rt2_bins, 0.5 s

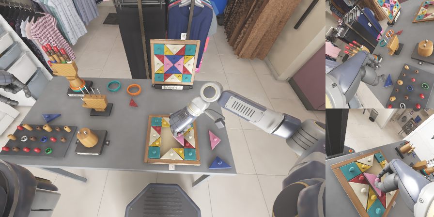R 369 -58 52, 0 0 -100, -45 89 0, 3, tips 15 33 124, 16 57 126, 6 45 63, -10 42 56, -22 42 51. L 411 528 221, 0 0 -100, -82 58 0, 14, tips 15 -27 124, 15 -68 125, 7 -44 74, -10 -40 66, -21 -39 59. Base. Head 2 55. Camera 105 4 618, 57 2 -82, 3 -100 0

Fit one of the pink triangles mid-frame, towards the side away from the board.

0 127 128 118 128 128 122 255 128 128 128 128 128 128 128 128 128 128 128 128 128 128 128 128 128 128 128 128 128 217 128 128 128 128 128 128 128 128 128 128 128 128 128 128 128 128 128 128 128 128
